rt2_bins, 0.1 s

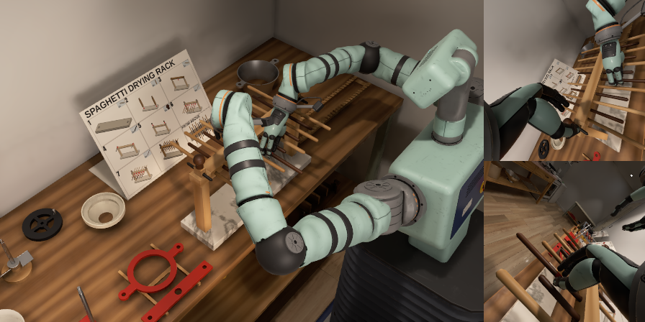R 421 170 248, 0 10 -99, -6 99 10, 12, tips 12 30 105, 18 55 107, 3 54 107. L 440 332 386, 0 0 -100, -87 50 0, 35, tips 12 -16 105, 18 -63 105, 4 -63 105. Base. Camera -174 992 1250, 45 -53 -72, -76 -65 1

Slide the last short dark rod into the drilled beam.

0 128 128 128 128 128 128 195 128 128 128 128 127 128 128 128 127 128 128 128 128 128 128 146 128 128 128 128 128 128 128 128 128 128 128 128
